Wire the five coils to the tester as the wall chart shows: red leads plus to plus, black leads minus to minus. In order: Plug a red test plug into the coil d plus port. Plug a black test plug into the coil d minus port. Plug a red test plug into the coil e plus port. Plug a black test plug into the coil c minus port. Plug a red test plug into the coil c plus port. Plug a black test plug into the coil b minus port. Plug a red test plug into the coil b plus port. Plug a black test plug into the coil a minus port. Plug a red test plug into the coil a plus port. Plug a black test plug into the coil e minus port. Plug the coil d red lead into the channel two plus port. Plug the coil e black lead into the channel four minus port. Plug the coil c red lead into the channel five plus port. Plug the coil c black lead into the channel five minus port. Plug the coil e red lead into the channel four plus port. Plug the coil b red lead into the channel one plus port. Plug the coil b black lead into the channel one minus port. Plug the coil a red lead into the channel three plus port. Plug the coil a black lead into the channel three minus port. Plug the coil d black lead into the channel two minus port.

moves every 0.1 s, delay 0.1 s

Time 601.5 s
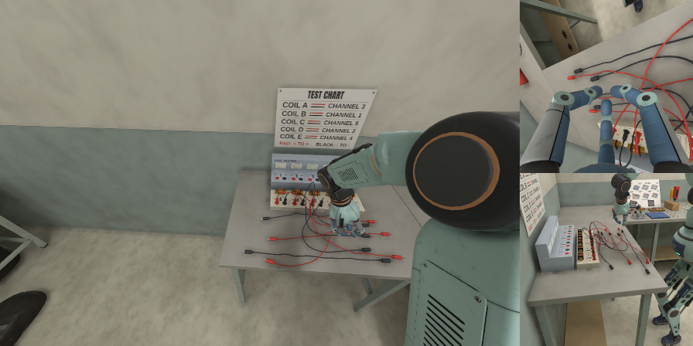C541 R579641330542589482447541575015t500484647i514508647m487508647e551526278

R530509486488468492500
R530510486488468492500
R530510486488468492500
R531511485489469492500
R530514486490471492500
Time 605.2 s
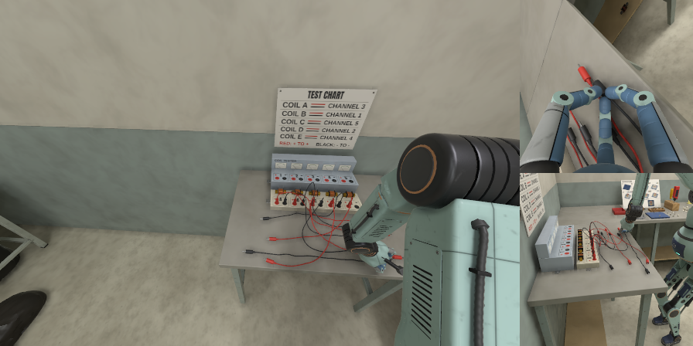C541 R613669318568573505427568495006t500484647i510501644m493502643e563540293

hold
hold
Rm515495490
Ri485497491m514497491
hold
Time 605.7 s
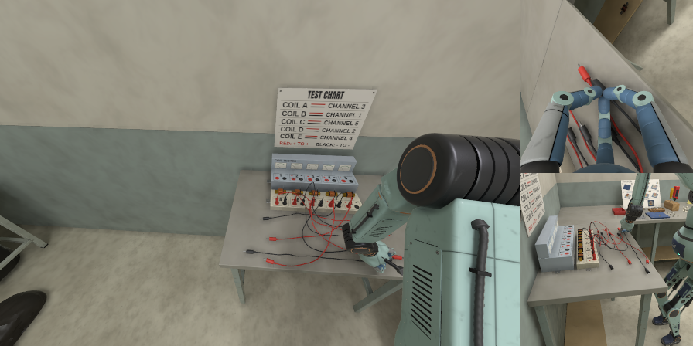C541 R613669318568573505427568495004t500484646i508499642m494499642e563540293

hold
hold
hold
R500491500
R500480500
R500467500
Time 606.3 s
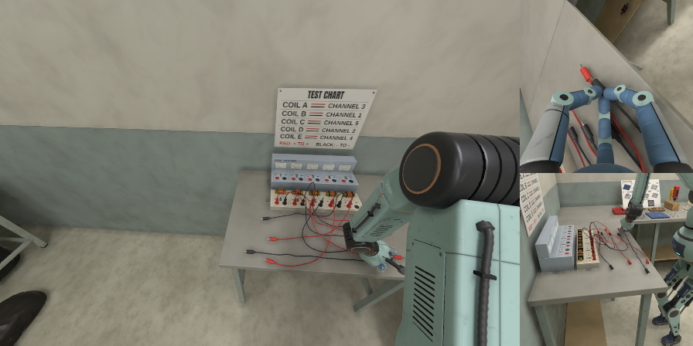C541 R613666318568573505427568495004t500484646i508499642m494500642e563539291

R501459502500501502500
R502454510500503508500
R502456518500504516500
R503467525501505522500
R504479529502506525500
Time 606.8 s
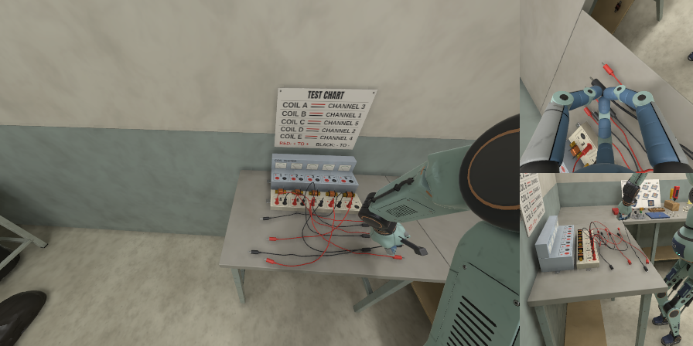C541 R614645323555583502417555498004t500484646i508499642m494500642e561524274

R505485532501507527500
R504486533501508530500
R504487535502508532500
R504488536503508533500
R504491539504508533500
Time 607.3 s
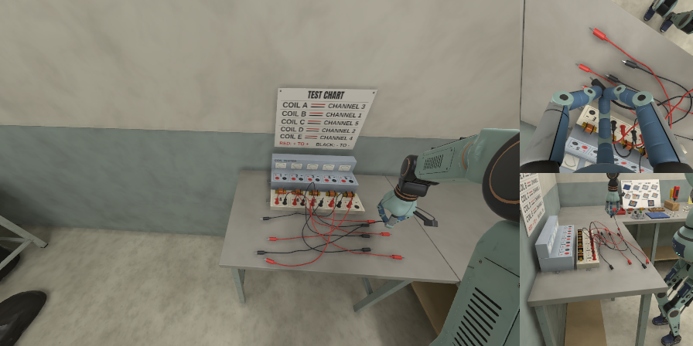C541 R614637340505600501401505513004t500484646i508499642m494500642e571527275

R504496541505507532500
R505501544506507532500
R505505547507508532500
R505510546508509531500
R504515543508509529500
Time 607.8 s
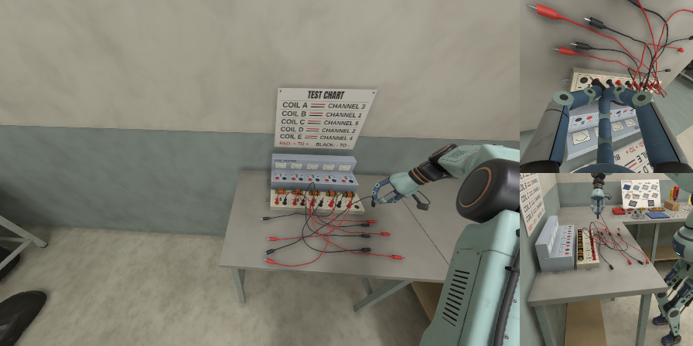C541 R614635364450586515417448523004t500484646i508499642m494500642e592550289

R503523531506506522500
R501531516503503512500
R500532505501502505500
R499527500
R500518499
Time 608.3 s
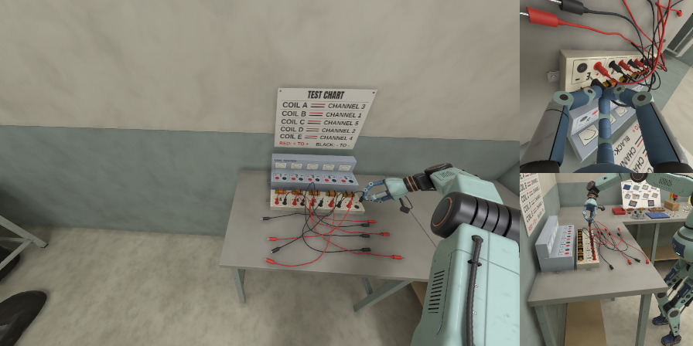C541 R615647376432569525435427523004t500484646i508499642m494500642e604577297

hold
hold
hold
hold
R500505500501500501500
R499508501
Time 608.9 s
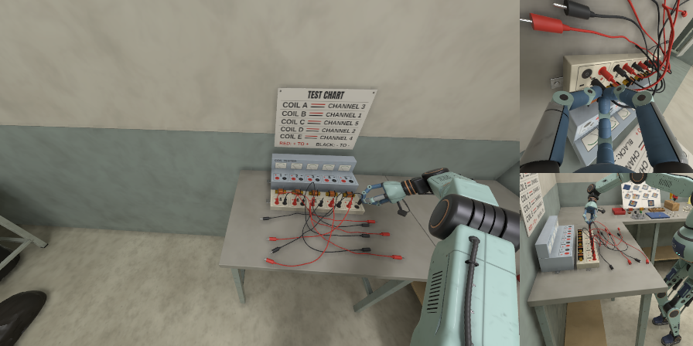C541 R615650376432568525436427523004t500484646i508499642m494500642e604579298

R500508501501500501500
R500507501
R500507500
R500506500
R500505500
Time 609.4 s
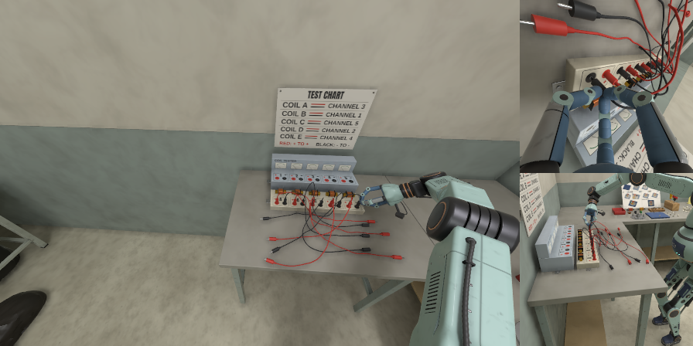C541 R615653376431567526437426522004t500484646i508500642m494500642e605582298

hold
hold
hold
R500505500
R501508500
R502510500
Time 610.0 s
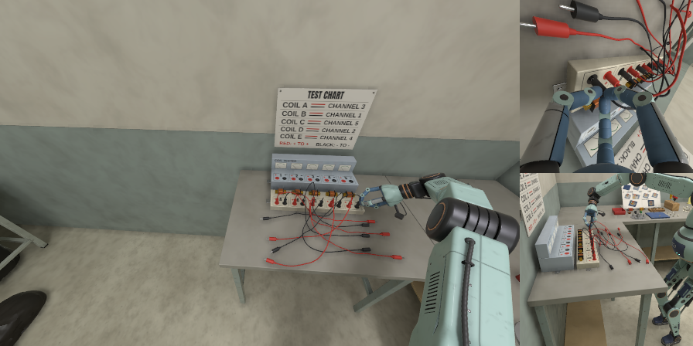C541 R615655376431567526437426522004t500485646i508501642m494501642e605583298

R502512500
R501513500
R501513500i486493490m515493490
R500512500i485493490m515493490
R500513500
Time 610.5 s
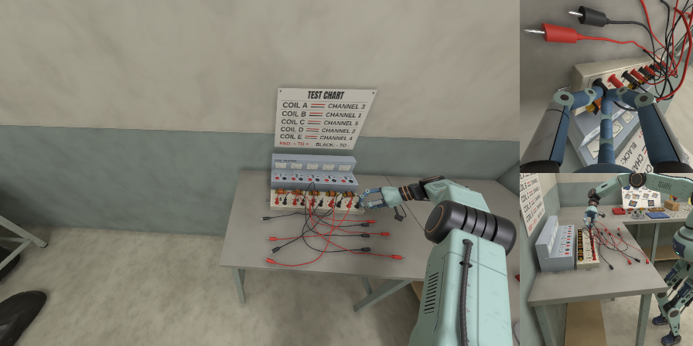C541 R616657376430567526437425522005t500485646i508505643m493505643e606585299

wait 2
R498511501
hold
Ri505500502m495500502
R497507502t500499501i507501504m492501504
R495503502i508500505m491500504
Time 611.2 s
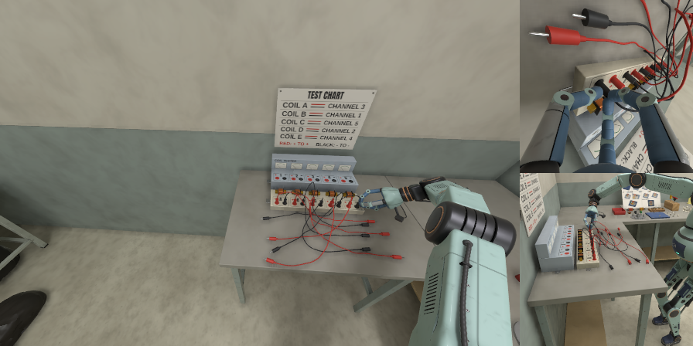C541 R617658376430566527437425522008t500485646i508508643m493508643e607586299

R495496502i506500504m494500503
R497493501
R499495501i499500499m501500499
R499497501t500502499i497500498m502500499
Rt500503499m502500499
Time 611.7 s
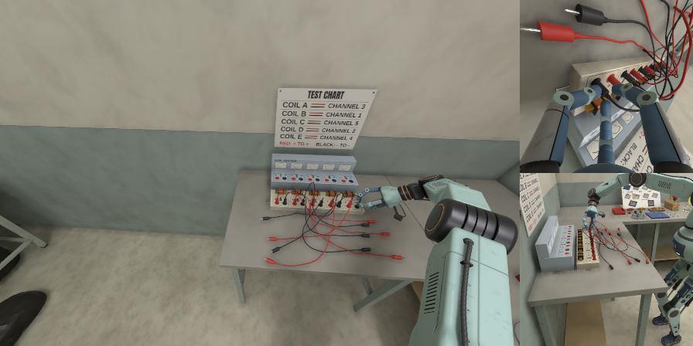C541 R615657376431567526437426522019t500483647i516508648m484508648e605583298

hold
hold
R504492498t500504498
R509483497
R513476495t500502499
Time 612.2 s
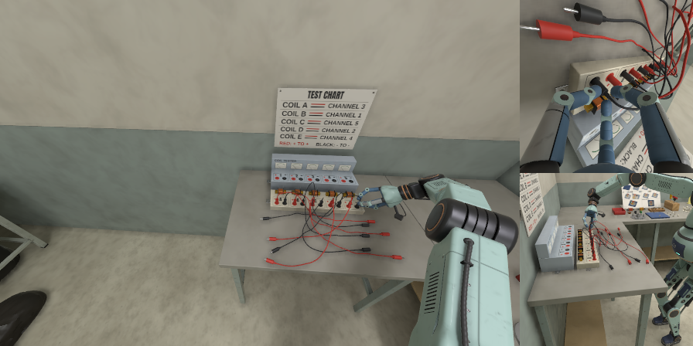C541 R615655376431567526437426522016t500484647i514508646m486508647e606583298

R514471494t500499500
R512462494499502500500t500499501
R507457493497505500500t500499501
R494469489492512499500
R481485485487520497500
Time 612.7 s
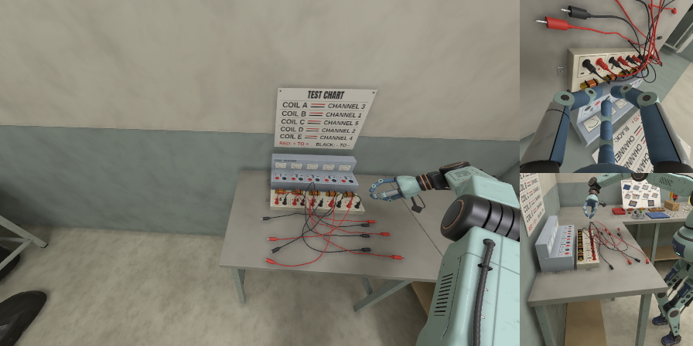C541 R621637372432568527437427526015t500485647i514508646m486508647e606574294

R471494481484525495500
R468498479483527495500
R467500479482528495500
R466500479481529495500
R466500480481529495500
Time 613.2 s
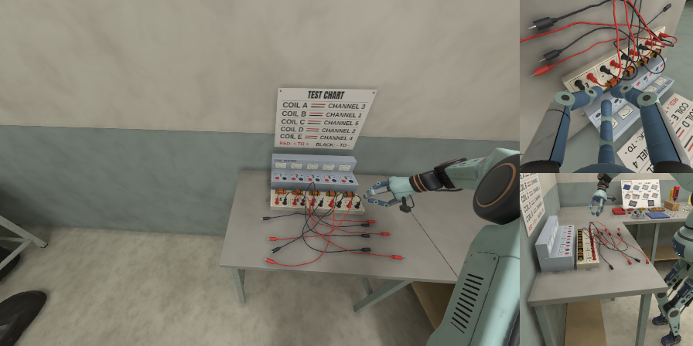C541 R608634363452581534456444570015t500485647i514508646m486508647e589542284

R466501481482528495500
R466501481482529495500
R466500481482529495500
R466500482481529495500
R466501482481529495500
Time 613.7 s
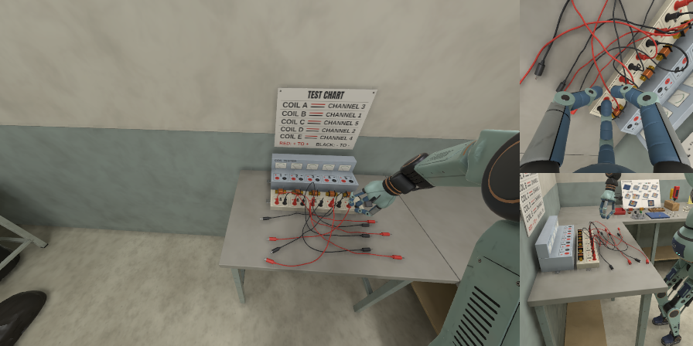C541 R590634353476594524499475597015t500485647i514508646m486508647e570527275

R467502482482529496500
R466502481482531497500
R465503481482531499500
R464505480484531503500
R463508478487531508500
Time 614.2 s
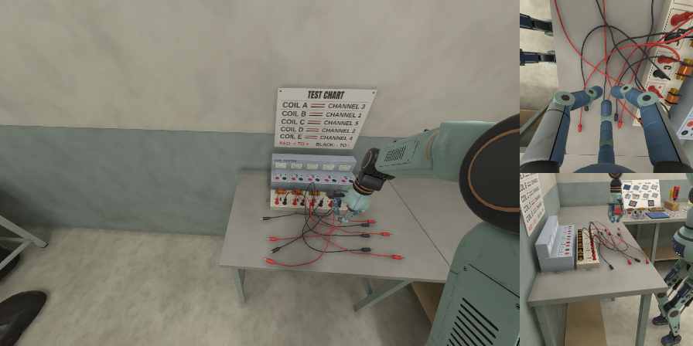C541 R572636342490599500551505586015t500485647i514508646m486508647e559524273

R463510476490531512500
R463511475492531515500
R464512476494531516500
R463513476495531517500
R463513475495531518500
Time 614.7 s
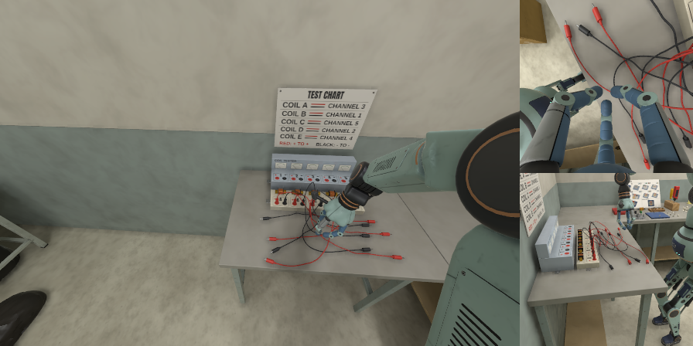C541 R551641329467594495585533542015t500485647i514508646m486508647e557523271

R463513475496531518500
R464513475496531517500
R463515476496530516500
R464518478496528515500
R471524485497521511500
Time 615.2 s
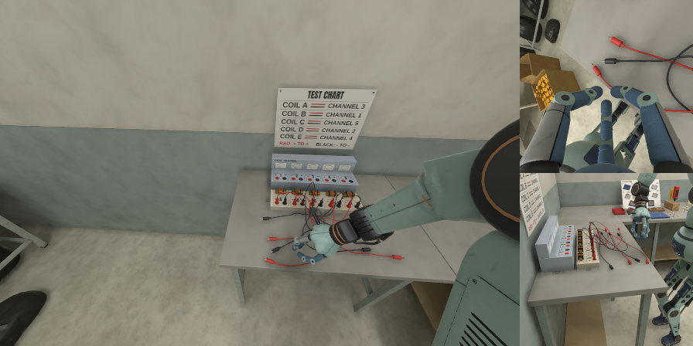C541 R529648317441579514579560490015t500485647i514508646m486508647e557521269

R481530494499512506500
R487529500
R491524502
R495515502500500500500
R498507501
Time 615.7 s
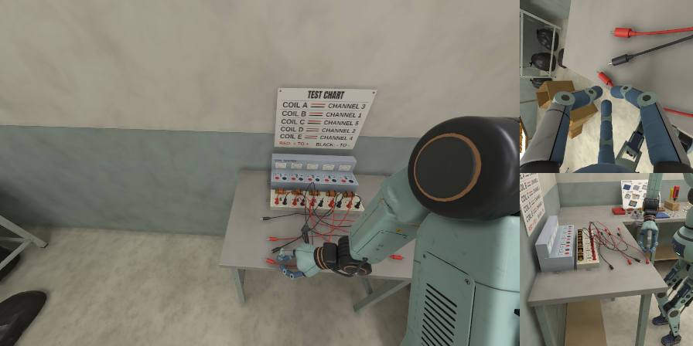C541 R518661314437573525568568473015t500485647i514508646m486508647e555530283

hold
hold
hold
R496504502
R492509505500499500500
R490511506500498500500
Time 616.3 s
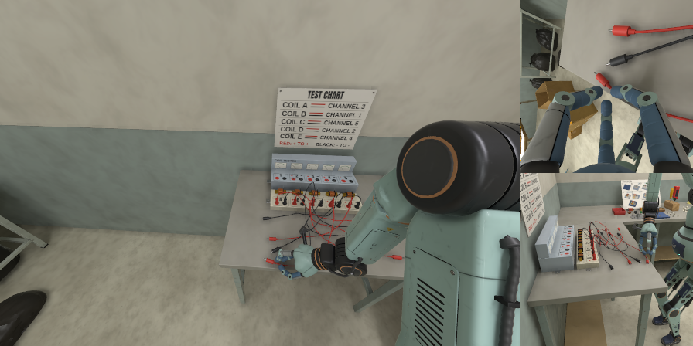C541 R517663315437573525568568473015t500485647i514508646m486508647e555532286

R490510505
R492509503
R494507502
R496504501
hold
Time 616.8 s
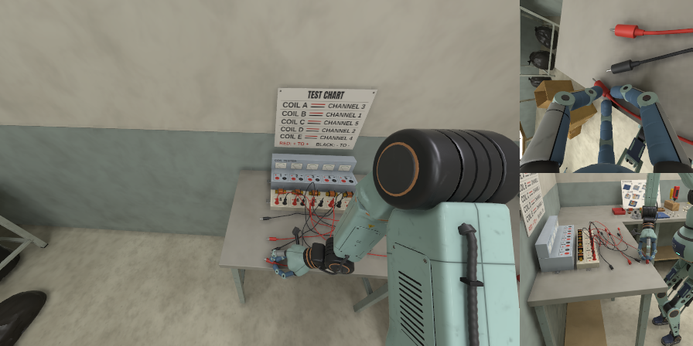C541 R512669317436573524569568474015t500485647i513508646m486508646e552537291

hold
Ri491495498m510495498
Ri484491490m516491490
hold
Ri489496492m511496492
Ri489499494m511499494
